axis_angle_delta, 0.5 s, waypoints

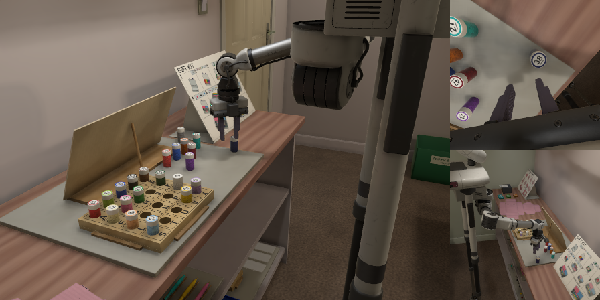R 538 -320 86, -1 0 -100, -79 -62 1, 36. Base. Camera 188 767 525, 29 -87 -39, -95 -31 -1

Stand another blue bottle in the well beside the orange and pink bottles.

position: -0.1 -4.9 -0.3; rotation: -0.99 -0.16 0.01 0.3
base: 0.0 0.0 0.0
